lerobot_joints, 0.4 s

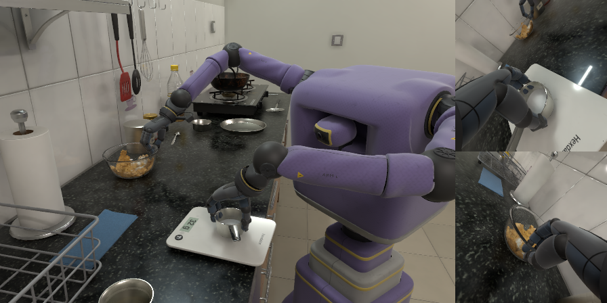R joints -41 125 23 93 77 -13 41, 617 -419 65, 22 2 -98, 97 14 22, 0, tips 16 33 105, 26 47 106, 7 47 106. L joints 91 24 -84 74 95 -56 -19, 609 60 48, 1 0 -100, -43 91 -1, 59, tips 17 -4 106, 26 -78 107, 7 -78 107. Torso joints 300. Camera 956 592 462, -50 -79 -36, -84 54 0
{"right_j1.pos": -41.4, "right_j2.pos": 124.9, "right_j3.pos": 23.1, "right_j4.pos": 92.7, "right_j5.pos": 77.4, "right_j6.pos": -13.0, "right_j7.pos": 41.4, "right_grip.pos": 0, "right_thumb_x.pos": 16.5, "right_thumb_y.pos": 33.3, "right_thumb_z.pos": 104.6, "right_index_x.pos": 26.3, "right_index_y.pos": 46.7, "right_index_z.pos": 105.5, "right_middle_x.pos": 7.2, "right_middle_y.pos": 46.7, "right_middle_z.pos": 105.6, "left_j1.pos": 91.5, "left_j2.pos": 24.1, "left_j3.pos": -84.1, "left_j4.pos": 73.7, "left_j5.pos": 94.6, "left_j6.pos": -55.6, "left_j7.pos": -19.1, "left_grip.pos": 71, "left_thumb_x.pos": 16.8, "left_thumb_y.pos": -3.8, "left_thumb_z.pos": 106.0, "left_index_x.pos": 26.3, "left_index_y.pos": -78.1, "left_index_z.pos": 106.5, "left_middle_x.pos": 7.2, "left_middle_y.pos": -78.1, "left_middle_z.pos": 106.5, "t1.pos": 299.6}

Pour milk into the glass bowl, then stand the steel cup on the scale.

{"right_j1.pos": -43.1, "right_j2.pos": 126.7, "right_j3.pos": 22.5, "right_j4.pos": 87.2, "right_j5.pos": 85.7, "right_j6.pos": -12.0, "right_j7.pos": 35.8, "right_grip.pos": 0, "right_thumb_x.pos": 22.2, "right_thumb_y.pos": 60.3, "right_thumb_z.pos": 90.5, "right_index_x.pos": 26.3, "right_index_y.pos": 27.1, "right_index_z.pos": 92.8, "right_middle_x.pos": 7.2, "right_middle_y.pos": 35.4, "right_middle_z.pos": 99.7, "left_j1.pos": 91.5, "left_j2.pos": 24.2, "left_j3.pos": -84.1, "left_j4.pos": 73.8, "left_j5.pos": 94.6, "left_j6.pos": -55.5, "left_j7.pos": -19.1, "left_grip.pos": 53, "left_thumb_x.pos": 18.9, "left_thumb_y.pos": -28.8, "left_thumb_z.pos": 103.9, "left_index_x.pos": 26.3, "left_index_y.pos": -60.1, "left_index_z.pos": 104.5, "left_middle_x.pos": 7.2, "left_middle_y.pos": -67.9, "left_middle_z.pos": 105.7, "t1.pos": 299.6}
